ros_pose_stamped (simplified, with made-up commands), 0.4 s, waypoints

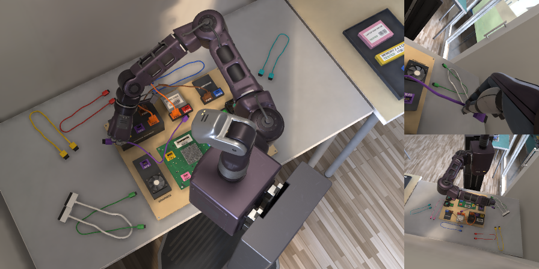R 406 42 210, 20 18 -96, -58 81 3, 0, tips 13 35 106, 14 47 107, 5 38 53, -9 36 47, -18 35 42. Base. Camera -110 361 1583, 23 -33 -92, -77 -64 3
pose: {position: {x: 0.4063, y: 0.0416, z: 0.2098}, orientation: {x: -0.303, y: 0.944, z: 0.055, w: 0.123}}
gripper: {position: 0.0000}
thumb: {thumb_x: 0.0131, thumb_y: 0.0346, thumb_z: 0.1058}
index: {index_x: 0.0137, index_y: 0.0473, index_z: 0.1066}
middle: {middle_x: 0.0052, middle_y: 0.0377, middle_z: 0.0529}
ring: {ring_x: -0.0085, ring_y: 0.0360, ring_z: 0.0466}
little: {little_x: -0.0183, little_y: 0.0352, little_z: 0.0424}
base: {forward: 0.0000, left: 0.0000, turn_left: 0.000}

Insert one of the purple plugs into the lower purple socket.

pose: {position: {x: 0.4049, y: 0.0830, z: 0.0803}, orientation: {x: -0.283, y: 0.958, z: 0.027, w: -0.028}}
thumb: {thumb_x: 0.0149, thumb_y: 0.0622, thumb_z: 0.0943}
index: {index_x: 0.0186, index_y: 0.0204, index_z: 0.0940}
middle: {middle_x: 0.0052, middle_y: 0.0377, middle_z: 0.0528}
ring: {ring_x: -0.0090, ring_y: 0.0355, ring_z: 0.0471}
little: {little_x: -0.0178, little_y: 0.0345, little_z: 0.0430}
base: {forward: 0.0001, left: 0.0001, turn_left: 0.000}
